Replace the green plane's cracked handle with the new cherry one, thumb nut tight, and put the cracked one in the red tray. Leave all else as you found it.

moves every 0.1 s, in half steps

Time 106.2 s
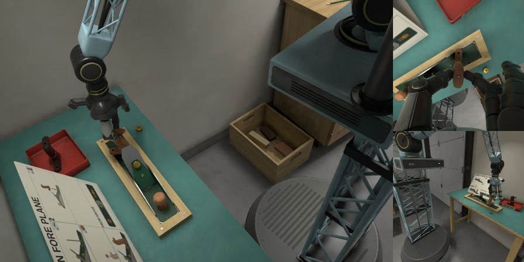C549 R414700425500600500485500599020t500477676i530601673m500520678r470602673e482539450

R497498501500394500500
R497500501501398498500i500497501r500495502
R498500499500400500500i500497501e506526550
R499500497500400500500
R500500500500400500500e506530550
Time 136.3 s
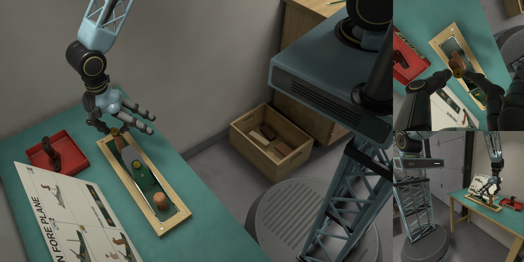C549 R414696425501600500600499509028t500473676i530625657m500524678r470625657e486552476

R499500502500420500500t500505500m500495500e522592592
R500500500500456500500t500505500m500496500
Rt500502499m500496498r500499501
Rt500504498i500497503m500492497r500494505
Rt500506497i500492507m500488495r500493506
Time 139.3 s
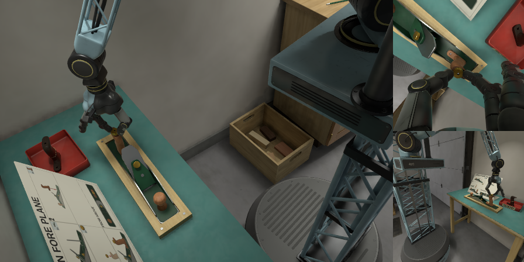C549 R414697425499600500409500541019t500477676i530602673m500520678r470599675e481533420

R500498500500616500500
R500498500499614502500
R501498503499614502500
R502498501499612502500
R500498500500610500500
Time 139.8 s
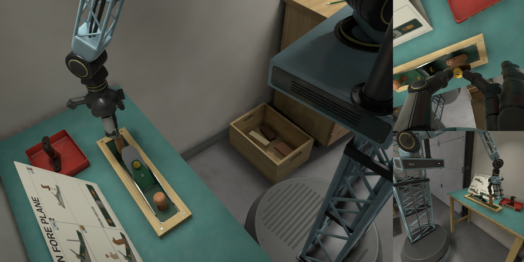C549 R414697425500600500488500599019t500476676i530602673m500519678r470599675e481535405

R500498500500608500500
R500498500499606502500
R500498500499604502500
R500498500499602502500
R500498500500600500500t500504499m500494498
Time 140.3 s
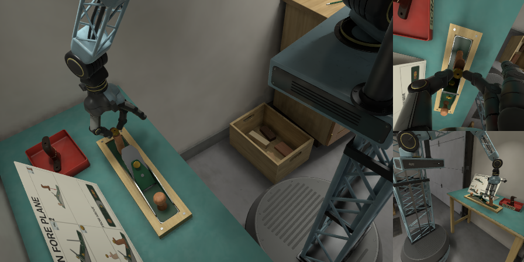C549 R414697425500600499567500574019t500476676i530602673m500519678r470599675e482540392

R501498498500598500500t500501500m500499500
R499498497500588500500t500499500m500501500e504526448
R500498500502556501500
R500500500502522501500t500498500m500500499
Rt500498500m500500499
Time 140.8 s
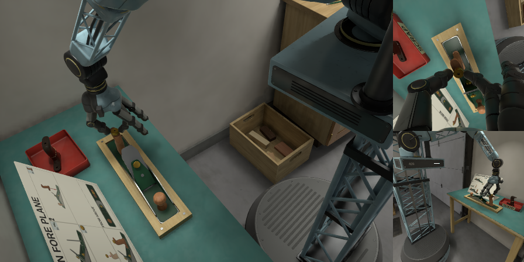C549 R414697425500600500599500514023t500475676i530602673m500522679r470599675e482545382

Rt500496500m500502499
Rt500497500m500503500
Rt500498500m500503500
R502500501500490500500i500507495r500508495
R502500501500456500500i500513491r500514491
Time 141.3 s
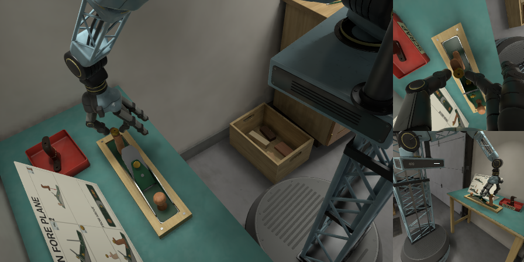C549 R414697425500600500599500515029t500472676i530602673m500524678r470599675e482545383

R502498501501422498500i500518488r500515491
R501498503501402498500i500515489r500515489
R499498502501398498500i500510492r500513490
R499500502500398500500i500506495r500510492
R499498502500398500500
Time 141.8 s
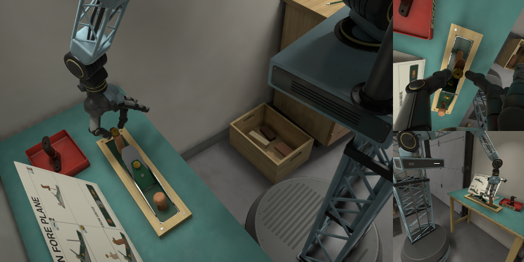C549 R414697425500600501557499582030t500472676i530622659m500525678r470622660e482539394

R501500503501396498500i500502498
R502500501501392498500r500501499e500484549
R500500500501390498500
R502500501501388498500
R500498500501386498500
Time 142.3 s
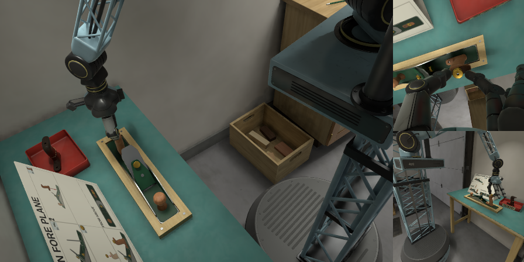C549 R414697425500600501464499593030t500472676i530624657m500525678r470623658e481535407

R500498500500386500500
R500500500498386499500r500502498
R502500501499386497500
R501500503501386498500
R500500500501386498500
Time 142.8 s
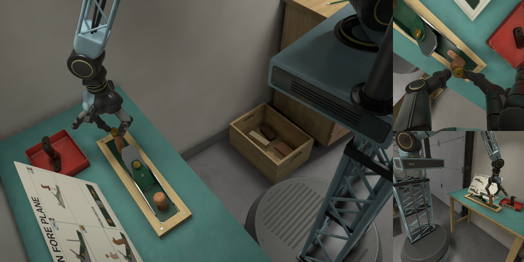C549 R414697425500600500404500528030t500472676i530624657m500525678r470623659e481533423

R502500501501386498500
R500500500500384500500
R501500498500384500500
R501500498501386498500
R500500500501386498500
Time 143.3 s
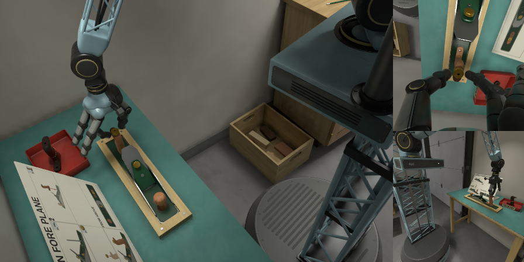C549 R414697425500600500434500424030t500472676i530624657m500525678r470623659e482534439

R500500500500388500500
R500500500500390500500e505512552
R503500499501392498500
R501500498501392498500
R500500500500392500500
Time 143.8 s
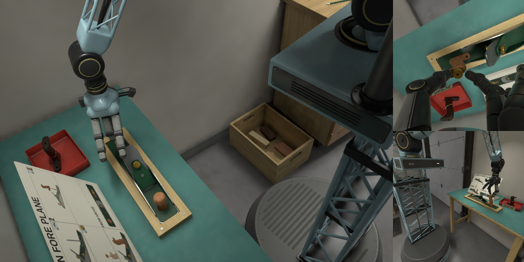C549 R414697424501600500527500404030t500472676i530624657m500525678r470623659e483538453

R499500502500394500500
R502500501502398501500
R501500498502400501500
R500498500500400500500
R502500501501400498500e507538560
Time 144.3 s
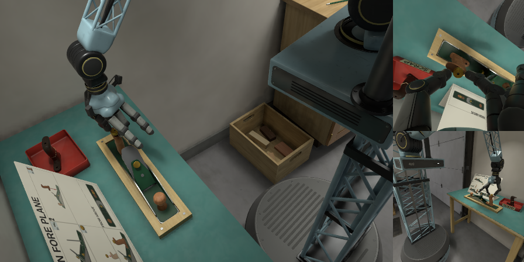C549 R414696425500600500593500464030t500472676i530624657m500525678r470623659e484544465

R502502501501400498500t500503500m500497500r500502498e513564588
R503502499500400500500t500506500m500495500e520588607
R499502502500406500500m500495500e524602607
R499500502500436500500t500506500m500495500e519576573
Rt500502499i500499501m500497499r500502498
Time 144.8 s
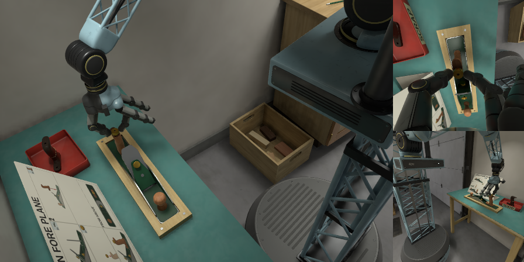C549 R414696425501600500591499542022t500476676i530624657m500521678r470622660e488563488

Rt500504498i500495504m500493497r500499500
Rt500507497i500493506m500489495r500495504
Ri500492506r500493506
Rt500508497i500492506m500489496r500494505
R501498498500506500500i500492506r500495503
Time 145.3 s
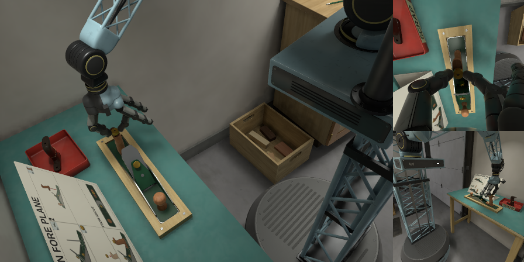C549 R414697425501600500590499544019t500477676i530616664m500520677r470614666e489564488

R501498498500538500500i500492505r500495503e491456464
R501500498500574500500i500492505e481414418
R501498498500596500500i500492505r500501499e477394387
R500496500499600502500i500492505e481412392
R499496502499600502500i500492504
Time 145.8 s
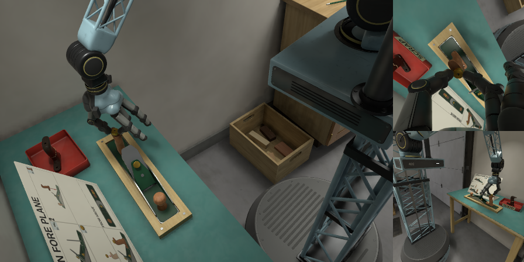C549 R414697425500600500599500484019t500477675i530605671m500520677r470603674e485546469

R500498500498600499500i500491504
R500498500498602499500i500493504
R500498500500602500500
R500498500500604500500
R500498500499606502500
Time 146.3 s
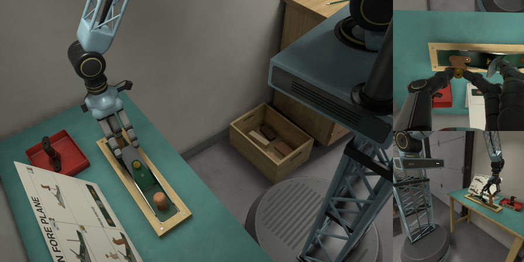C549 R414697425500600500548500412019t500477675i530596676m500520677r470603674e483539457

R500498500499608502500
R502498501500608500500
R502498501498610499500
R501498503497612501500
R501498503499614502500
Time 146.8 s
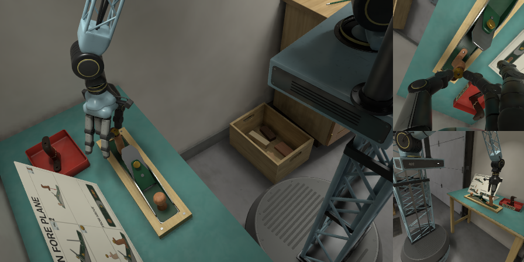C549 R414697425500600499463500407019t500477675i530595676m500520677r470603674e482535443

R501498503500614500500
R501498503500614500500
R501498503497614501500
R501498503499616502500
R501498503499616502500
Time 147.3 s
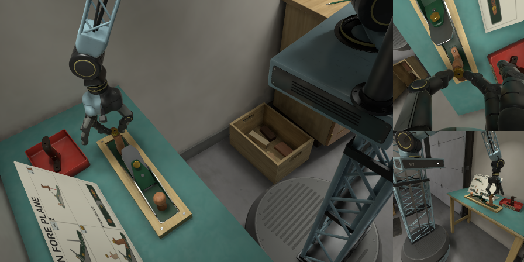C549 R414697425500600500400500493019t500478675i530595676m500520678r470603674e481533428

R500498500500614500500
R501498503500614500500e499504432
R501498503499616502500
R500496500499616502500
R501496503499614502500
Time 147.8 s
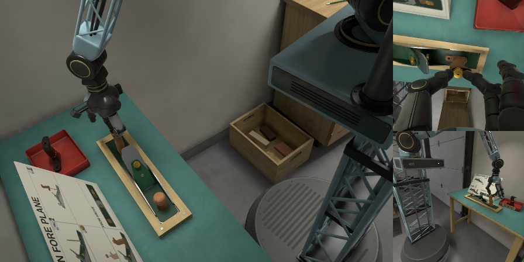C549 R414697425500600500443500582019t500477675i530595676m500519677r470602674e481534412

R501498503500612500500
R500498500500612500500
R500498500499610502500
R500498500499606502500
R500498500500604500500
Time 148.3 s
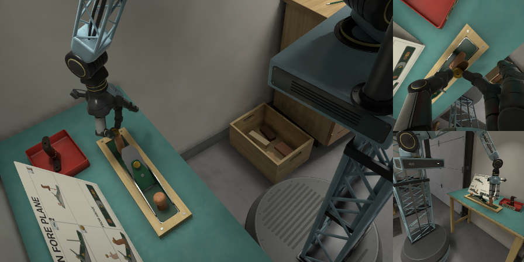C549 R414697425500600500537500593019t500476676i530595676m500519677r470602674e481538398

R500498500500602500500
R501498498502600501500t500506498m500493497r500504497
R501498498502600501500t500502499m500497499r500502499
R501500498500598500500t500499500m500499500r500501500
R500502500499570502500t500498500m500501500e503522463
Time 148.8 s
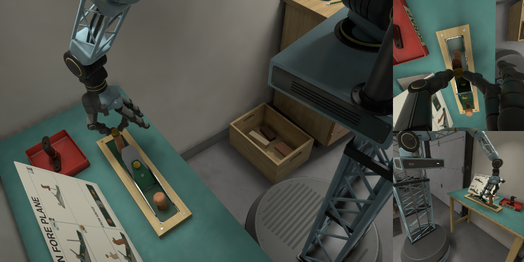C549 R414696425501600500596499528019t500477675i530595676m500520678r470602674e482543385

R500502500500534500500
Rt500497501m500501500
R501500498500500500500t500496501i500505497m500503500r500504498
R502500501t500497500m500503499
Rm500503500r500503498
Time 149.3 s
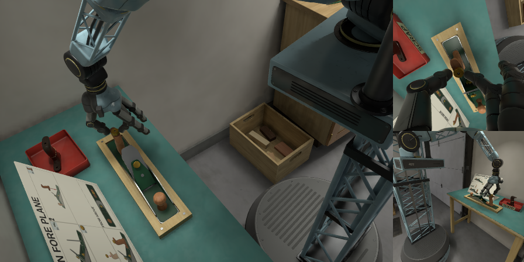C549 R414697425500600500599500514026t500473676i530598675m500523678r470606672e483545382

Ri500510494r500507495
Ri500515491r500512492
R502500501500488500500i500516490r500510493
R501500503500454500500i500513491r500514489
R501500503501420498500i500511492r500510492
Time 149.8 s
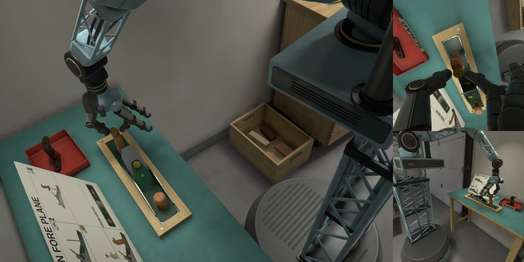C549 R414697425500600500598500520029t500473675i530614665m500525678r470612668e482544384

R499498502501402498500i500509493r500508494
R500498500500396500500
R500500500500396500500r500505496
R501500503500396500500r500505495
R502500501501396498500i500501499
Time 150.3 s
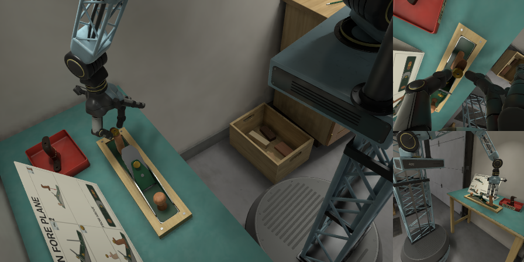C549 R414697425500600500539500592029t500473675i530624658m500525678r470622660e481538397

R499498502501396498500r500504497
R499498502501392498500t500502500m500498500r500504496
R501500503500390500500t500504500m500496500e499486554
R502500501500408500500
R500498500500450500500t500499500m500496500
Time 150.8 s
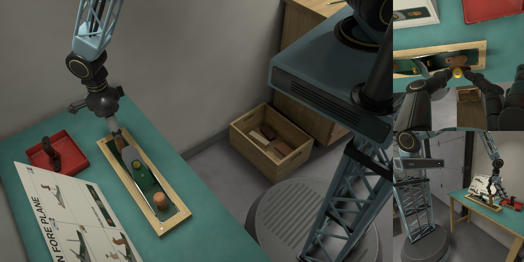C549 R414697425500600501450499586024t500474676i530625657m500522678r470624657e481534410

Rt500500501m500500501
Rt500503499i500498502m500496499r500498502
Rt500506498i500493506m500492497r500494505
R502500501t500508497m500490496r500493506
R502500501500502500500i500492506r500492506
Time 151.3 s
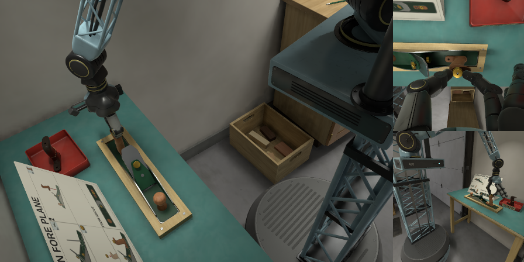C549 R414697425500600500444500583020t500475675i530620661m500519677r470620660e481534411

R502500501500522500500t500508498i500492506m500491497r500492506
R500500500500560500500i500492506r500492506
R500500500499590502500i500492505r500492505
R500500500499602502500i500492505r500492505
R500500500499604502500i500492505r500492505
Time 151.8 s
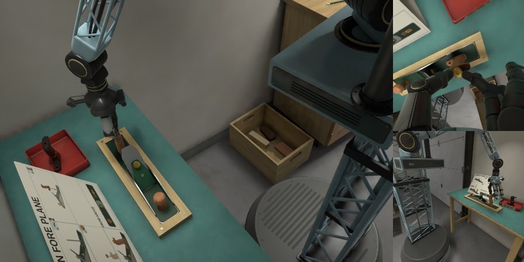C549 R414697425500600500495500600018t500477675i530608669m500518677r470608669e481536403

R500500500499604502500i500492505r500492505
R500502500500586500500t500504499i500497502m500496499r500497502
R500502500500550500500t500499500i500503498m500499500r500503498
R500502500500518500500i500505496m500501500r500506496
R502502501500504500500t500498500i500505497r500505497
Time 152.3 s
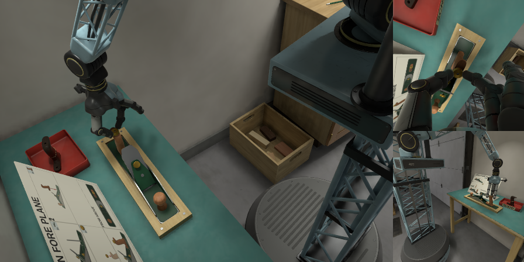C549 R414696425500600500552500585019t500476675i530605671m500519677r470606670e482539395

Rt500498500m500501500
R502502501500500500500t500498500m500501500
Rt500497500m500503500
Rt500497500
hold
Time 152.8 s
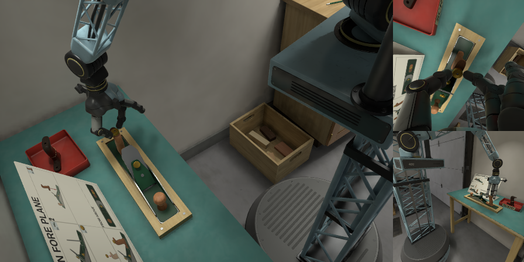C549 R414697425500600500553500585026t500473675i530608669m500521677r470608669e482539395

R501502498t500499500i500503498m500502500r500504498
R500508496t500501500i500510493m500503500r500510493
R500510496t500502500i500516488m500499501r500515488
R499506497500502500500t500506500i500514489m500497501
R500500500500504500500t500504501m500497501
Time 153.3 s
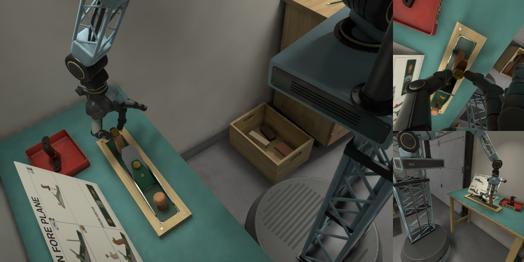C549 R414698424500600500553500585025t500474675i530622660m500523678r470621659e481540394

R500498500500504500500t500504500m500501500
Rt500499500m500499499
R501500498500504500500t500510496i500497502m500482493r500499501
Rt500522490i500493506m500463482r500497503
R500500500500504500500t500533484i500493506m500451471r500494505
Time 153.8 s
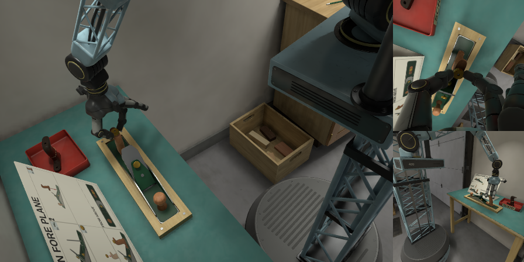C549 R414698425500600500556500583018t500478675i530621660m500519677r470623658e481540394

R500498500500508500500i500492506r500492506
R500498500500522500500i500492506r500492506
R500498500499532502500i500492506r500492506
R499498502499538502500t500527487i500492505m500458477r500492505
R499498502499538502500t500521491i500492505m500465483r500492505
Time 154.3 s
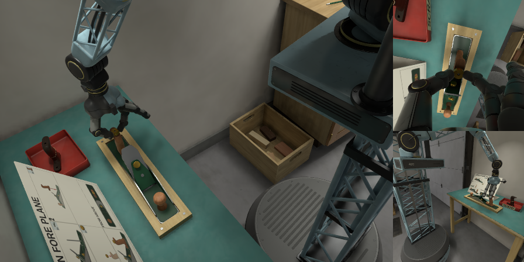C549 R414698424500600500574500568017t500479675i530609669m500519677r470611667e481541391

R499498502500538500500t500516493i500492505m500473488r500492505
R500498500500536500500t500516494i500492505r500492505
R500498500500536500500t500520492i500492505m500468485r500493504
R502498501500538500500t500522490i500493503m500465482r500493504
R502500501499538502500t500525488i500496502m500461479r500494503
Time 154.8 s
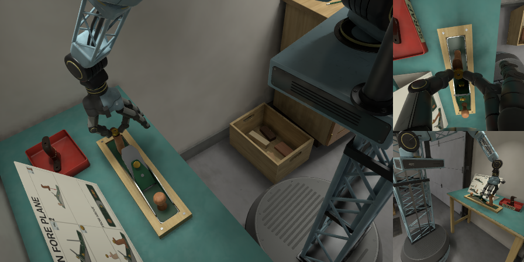C549 R414698424501600500592499540017t500478675i530598675m500519677r470600673e482544387

R503498499499538502500t500528486m500457475r500495503
R502498501500538500500t500531484i500497501m500453471r500495503
R500498500500536500500i500498501m500454472
R501498498500536500500
R503498499499534502500i500499500
